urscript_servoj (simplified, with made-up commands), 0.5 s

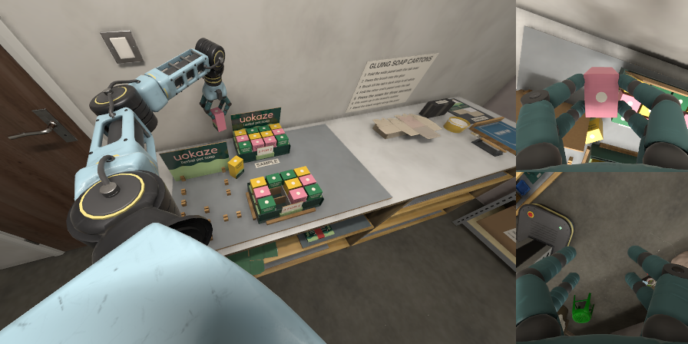R joints 72 84 -62 113 -87 100 -88, 403 -389 239, 0 0 -100, 45 -89 0, 58, tips 19 -37 131, 19 37 131, -19 38 131, -19 -37 131. L joints 86 77 -78 68 -106 92 -23, 466 622 227, 5 22 -97, 98 -21 1, 34, tips 19 24 131, 19 -26 131, -19 -26 131, -19 25 131. Torso joints 718. Base. Head 43 50. Camera 109 54 614, 47 44 -77, 68 -73 0
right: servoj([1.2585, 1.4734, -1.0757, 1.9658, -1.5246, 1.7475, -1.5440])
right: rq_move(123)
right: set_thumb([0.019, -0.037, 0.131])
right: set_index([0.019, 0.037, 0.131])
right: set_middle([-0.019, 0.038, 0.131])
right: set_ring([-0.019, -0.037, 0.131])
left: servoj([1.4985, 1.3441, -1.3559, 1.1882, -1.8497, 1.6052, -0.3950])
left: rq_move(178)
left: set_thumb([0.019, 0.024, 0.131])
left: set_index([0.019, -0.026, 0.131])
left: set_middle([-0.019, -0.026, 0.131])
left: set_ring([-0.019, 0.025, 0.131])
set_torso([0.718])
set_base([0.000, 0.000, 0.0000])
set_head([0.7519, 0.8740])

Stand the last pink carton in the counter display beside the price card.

right: rq_move(122)
right: set_thumb([0.019, -0.038, 0.131])
right: set_index([0.019, 0.038, 0.131])
right: set_ring([-0.019, -0.038, 0.131])
left: servoj([1.5738, 1.4650, -1.2695, 1.5899, -1.7638, 1.7472, -0.5770])
left: rq_move(212)
left: set_thumb([0.019, 0.014, 0.127])
left: set_index([0.019, -0.009, 0.126])
left: set_middle([-0.019, -0.010, 0.126])
left: set_ring([-0.019, 0.008, 0.126])
set_head([0.7509, 0.8740])
